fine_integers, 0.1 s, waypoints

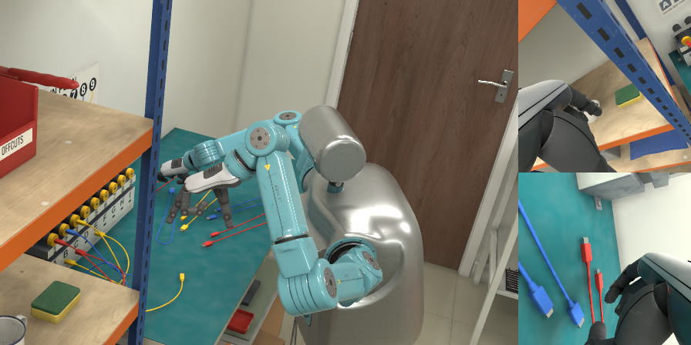R 514 -560 817, -6 -55 -83, 99 -11 0, 16, tips 17 25 106, 17 69 108, 7 43 74. L 475 299 1210, 0 0 -100, -100 0 0, 72, tips 15 12 123, 16 -105 124, 6 -44 74. Base. Camera 565 1471 1938, -14 -88 -46, -99 9 14
51408,-55973,81713,19951,17936,-6053,1574,1685,2533,10627,1727,6884,10797,653,4332,7450,47524,29923,121010,-22211,22212,-29,7188,1521,1230,12299,1554,-10536,12380,610,-4381,7432,0,0,0

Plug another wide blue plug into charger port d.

51450,-55925,81702,19850,17974,-6030,1557,1676,2517,10626,1729,6889,10793,654,4333,7461,47519,29923,121012,-22217,22221,8,7199,1517,1199,12309,1587,-10566,12422,613,-4380,7420,0,-3,3
